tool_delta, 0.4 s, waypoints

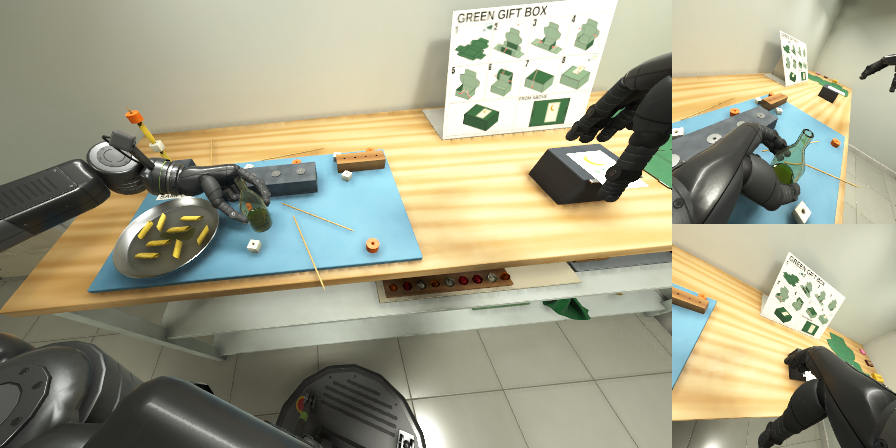R 302 181 229, 0 100 0, 34 0 94, 96, tips 15 -12 123, 21 106 124, 4 106 125, -13 107 122, -28 104 102. L -181 322 300, 67 57 -47, -58 0 -82, 41, tips 15 -17 124, 23 -72 125, 6 -74 125, -10 -43 56, -22 -42 51. Base. Head 20 43. Camera 395, -4 79 62, 100 6 0

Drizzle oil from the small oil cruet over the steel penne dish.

R500500500500500500500 L493500506500500500485t502478495i499511498m500511496r500500500l500500500 B500500500
